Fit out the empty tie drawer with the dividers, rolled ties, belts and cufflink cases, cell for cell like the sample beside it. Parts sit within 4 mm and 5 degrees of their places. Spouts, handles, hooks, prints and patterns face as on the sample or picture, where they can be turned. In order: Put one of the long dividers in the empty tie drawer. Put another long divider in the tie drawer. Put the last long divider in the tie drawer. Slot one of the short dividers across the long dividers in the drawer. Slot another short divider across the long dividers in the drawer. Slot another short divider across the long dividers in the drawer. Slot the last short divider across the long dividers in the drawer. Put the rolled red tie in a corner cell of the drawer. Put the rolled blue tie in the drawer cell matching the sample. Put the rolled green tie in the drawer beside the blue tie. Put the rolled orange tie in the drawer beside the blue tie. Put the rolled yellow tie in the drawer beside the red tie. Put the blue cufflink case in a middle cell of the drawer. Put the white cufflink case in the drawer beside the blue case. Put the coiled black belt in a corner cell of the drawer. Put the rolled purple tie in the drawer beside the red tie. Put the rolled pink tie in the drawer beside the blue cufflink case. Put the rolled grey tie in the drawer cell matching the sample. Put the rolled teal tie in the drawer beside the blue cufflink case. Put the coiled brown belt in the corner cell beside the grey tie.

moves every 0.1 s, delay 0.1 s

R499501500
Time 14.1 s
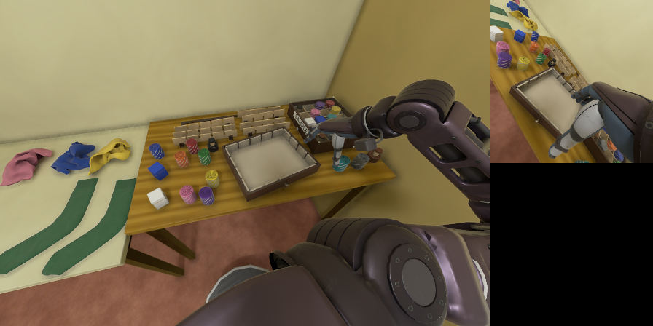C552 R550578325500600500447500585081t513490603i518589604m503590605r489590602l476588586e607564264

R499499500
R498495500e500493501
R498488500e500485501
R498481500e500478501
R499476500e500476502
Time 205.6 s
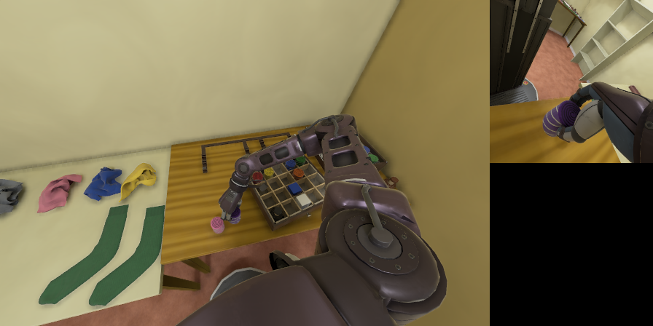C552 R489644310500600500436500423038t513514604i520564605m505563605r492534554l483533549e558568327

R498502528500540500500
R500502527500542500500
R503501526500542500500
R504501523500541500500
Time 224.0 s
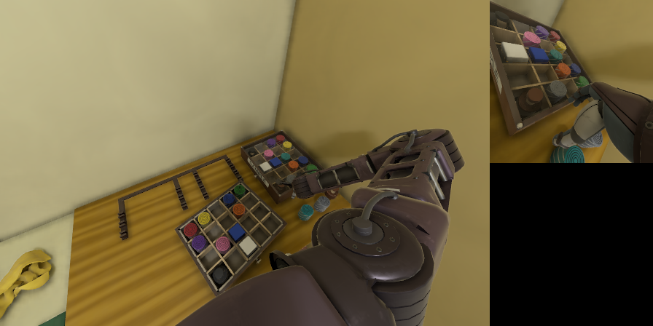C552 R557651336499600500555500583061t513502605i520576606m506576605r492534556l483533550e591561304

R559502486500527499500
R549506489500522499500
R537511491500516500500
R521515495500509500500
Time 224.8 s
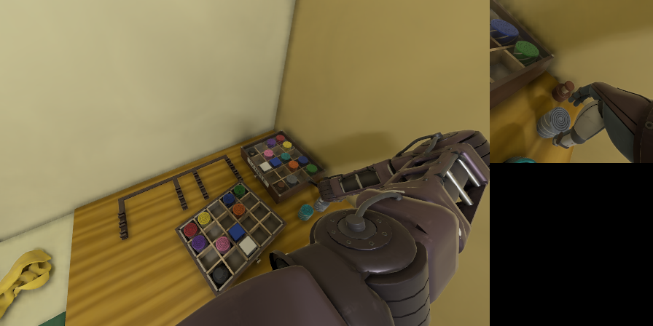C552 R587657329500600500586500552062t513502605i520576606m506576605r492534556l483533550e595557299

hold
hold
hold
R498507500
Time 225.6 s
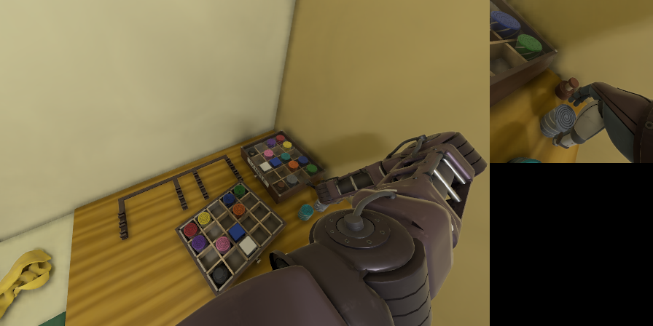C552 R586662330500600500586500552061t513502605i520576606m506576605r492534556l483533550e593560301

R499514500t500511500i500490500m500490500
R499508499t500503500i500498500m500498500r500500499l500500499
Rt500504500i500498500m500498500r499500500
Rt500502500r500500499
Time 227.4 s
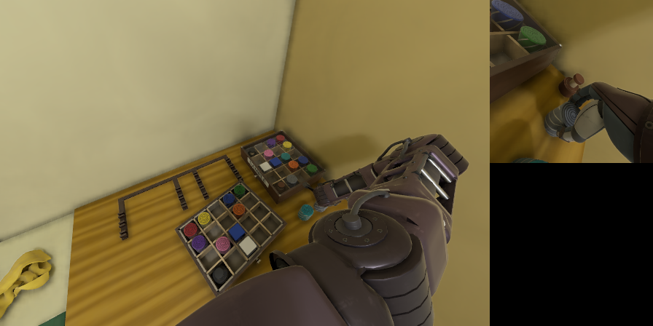C552 R586665330500600500586500552038t513513605i520563605m505564605r492534553l482533548e592563303

R499459499500499500500
R498456499500497500500
R495460499500493500500r500500501e518474471
R491470499500487500500e514480475
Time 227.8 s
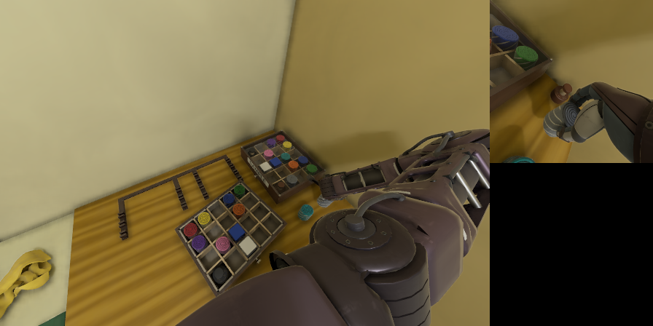C552 R586651330500600500585500553038t513513605i520563605m505564605r492534554l482533549e598554296

R487482498500480500500e510488479
R482492498500472500500e506489486
R479499497500466500500e504493489
R476501496500462500500
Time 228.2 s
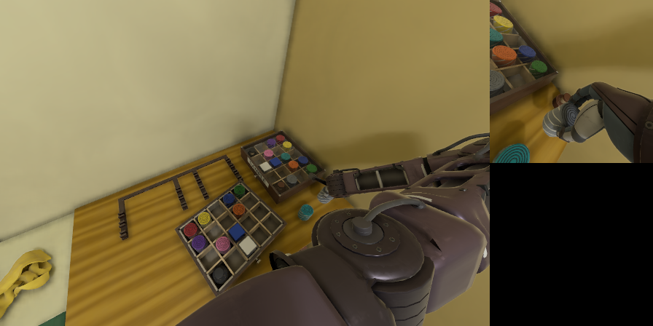C552 R582642329500600500569500572038t513513605i520563605m505564605r492534554l482533549e602548288

R475502495500460501500
R475502495500460501500
R475502495500459500500
R474501495500459500500
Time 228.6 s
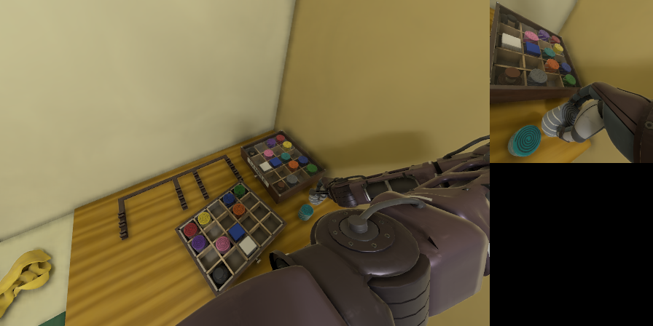C552 R573642328500600500523500597038t513513605i520563605m505563605r492534554l482533549e603546286

R474501496500459500500
R475501496499459501500
R475502496499459501500
R475501496500460501500
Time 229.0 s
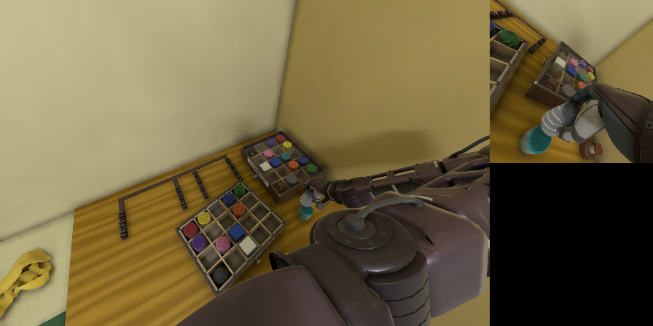C552 R563642326501600500468500595038t513513605i520563605m505563605r492534554l482533549e603544285

R475501496500460500500
R475501495500460500500
R474501495500459501500
R475501496500459501500
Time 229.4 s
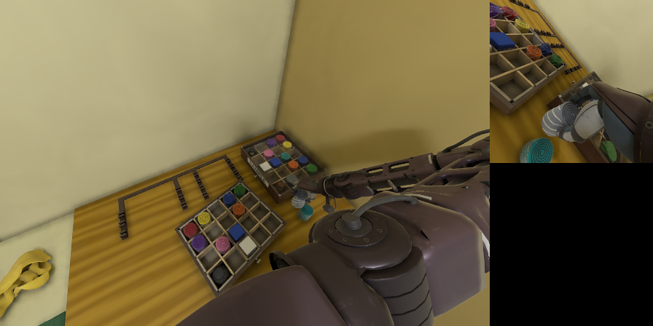C552 R553642325501600500423500564038t513513605i520563605m505563605r492534554l482533549e601545288

R474501496499459500500
R474502496499460500500
R475502496499460500500
R475501496500460500500
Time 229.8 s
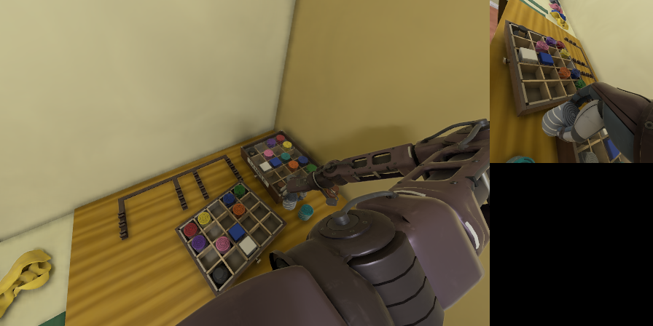C552 R544643323500600500401500513038t513513605i520563605m505563605r492534554l482533549e598548295

R475500496500459500500
R474500496500459500500
R474500496500459500500
R475501496500460500500
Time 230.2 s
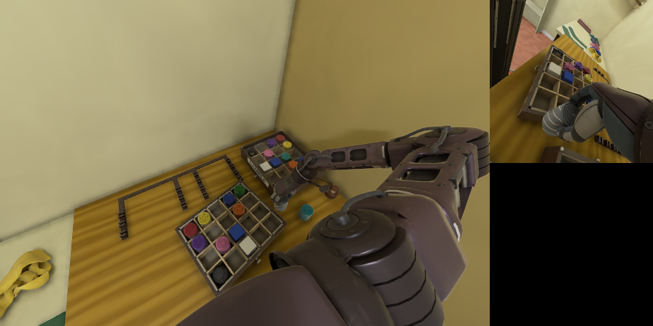C552 R534643321500600500409500459038t513513605i520563605m505563605r492534554l482533549e593558302

R475500496499459500500e475524522
R475501496499459500500
R475500496500461500500
R477501495500463500500e469516521
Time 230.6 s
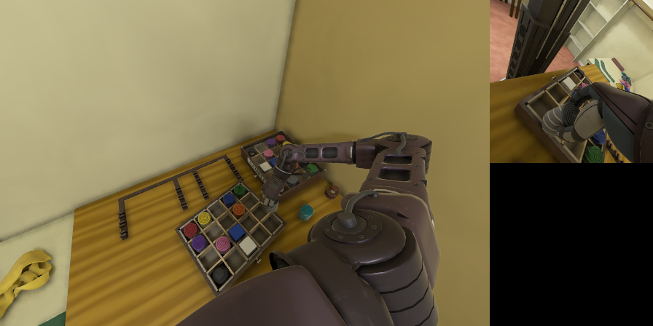C552 R525643320500600500444500417038t513513605i520563605m505563605r492534554l482533549e583569310

R480501496500468500500e470507521
R484501497500475499500e474501518
R489504498500483499500e481499513
R494509498500490500500e487500508
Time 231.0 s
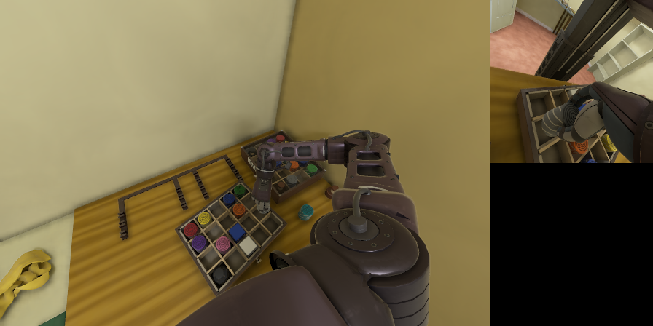C552 R517643319500600500485500401038t513513605i520563605m505563605r492534554l482533549e572573318

R497510498500495500500
hold
hold
hold
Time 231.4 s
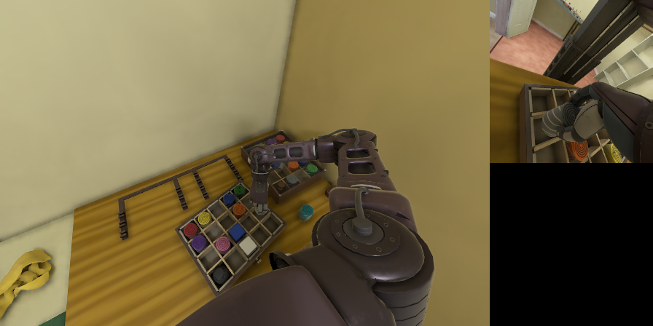C552 R516646318500600500495500400038t513513605i520563605m505563605r492534554l482533549e568574320

hold
hold
R499507499501500502500e502497500
R499515499503500504500e502497500
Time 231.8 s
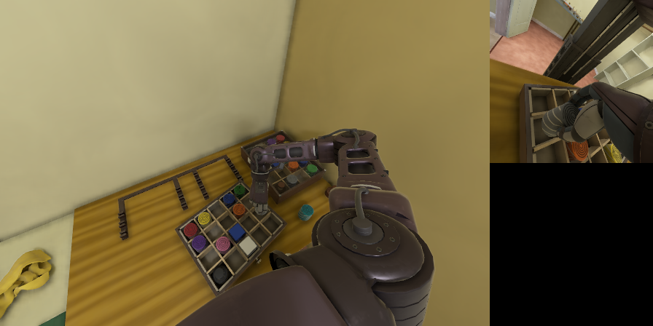C552 R516646318500600500495500400038t513513605i520563605m505563605r492534554l482533549e568574320

R499524499503500504500e498503500
R500529499e494508500
R500531498
R500529499
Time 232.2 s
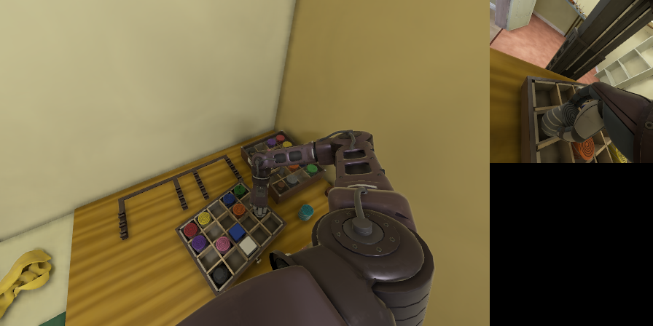C552 R515654318496600503495503400038t513513605i520563605m505563605r492534554l482533549e566576320

R499523499
R499515499
R499508499t500499500i500502500m500502500l500500501
Rt500494500i500507500m500507500r500499501
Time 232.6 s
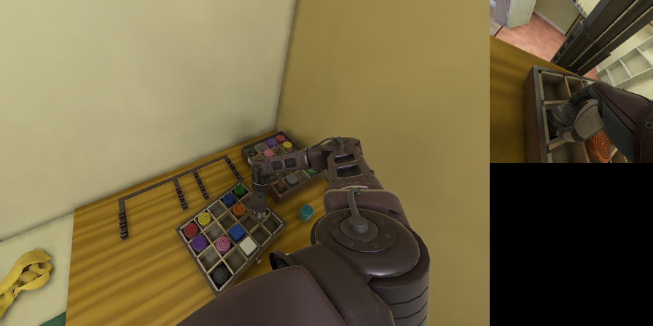C552 R515663318496600503495502400038t513513605i520563605m505563605r492534554l482533549e563580320

Rt500492500i500510500m500510500
Rt500493500i500509500m500508500r500500501
Rm500506500
Ri500506500m500505500
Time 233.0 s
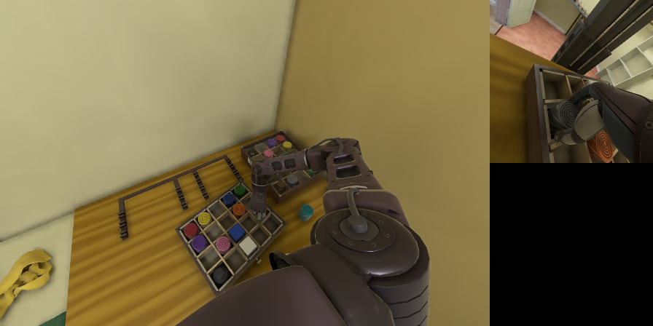C552 R515663319496600503495503400051t513506605i519570605m506570605r492534555l482533550e563581320

Ri501506500m499506500
R499498498i501507500
R499491498499500499500m499506500
R500483497498500498500i501507499
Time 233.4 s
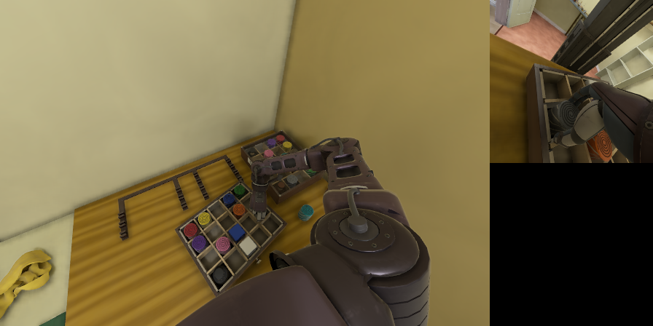C552 R515663318496600503495503400058t513505605i520574606m505575605r492534556l482533550e563581320

R501475498498502497500i500500499m500499500
R503476496498507497500t500498500i500499500m501499500e512482501
R505484494499513498500
R509493490499520499500
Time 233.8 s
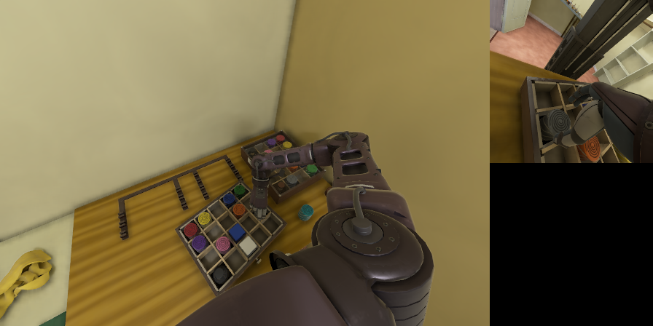C552 R516654317499600500489500401061t513504605i520577605m505576605r492534556l482533550e566576320

R513499486500527499500
R516501484500534500500
R517501483500538500500
R518501485500539500500
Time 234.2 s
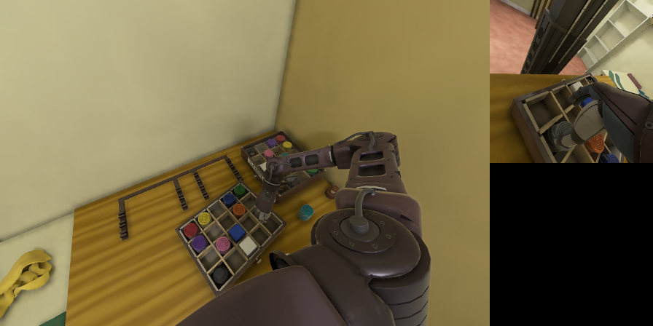C552 R521653312500600500452500412061t513503605i520577605m506576605r492534556l482533550e576572315

R518501486500541500500
R518502488500541500500
R518501489500540500500
R519501491500541500500
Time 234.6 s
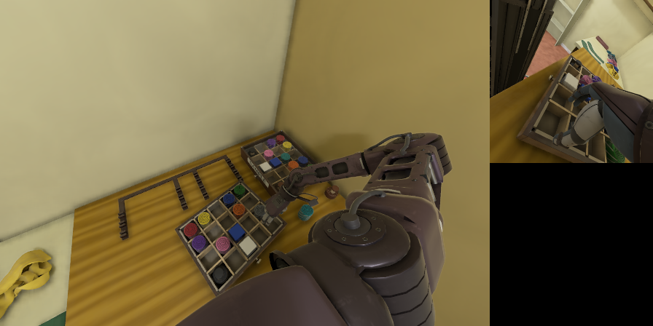C552 R529653308500600500413500450061t513503605i520577605m506576605r492534556l482533550e589565306

R518501493501540500500
R515502495501534500500
R508501497501521500500
R503501499500511500500
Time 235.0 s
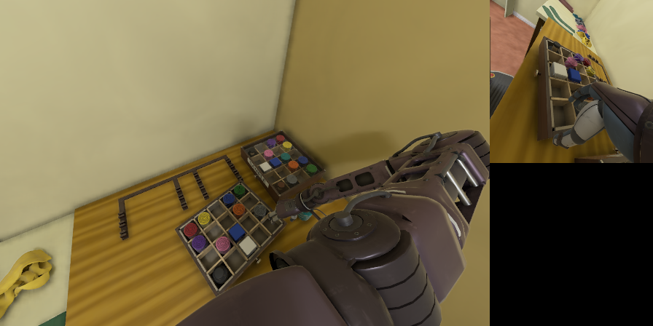C552 R536653305500600500400500498061t513503605i520577605m506576605r492534556l482533550e595557299

R500501499500507500500
R500500499500507501500
R501500499500507500500
R502501499500506499500
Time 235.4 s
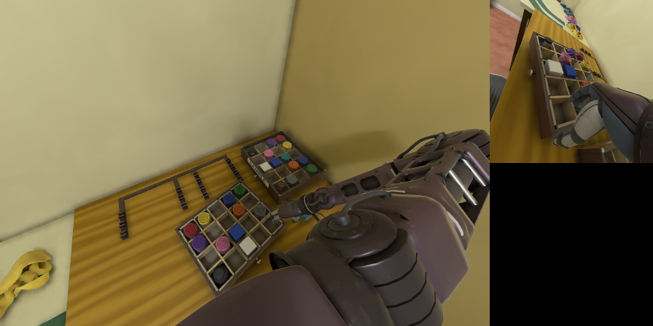C552 R537653305499600500400499508061t513503605i520577605m506576605r492534556l482533550e596556298

R502502499500506499500
R501502499500507499500
R500501499500507499500
R500500499501507499500
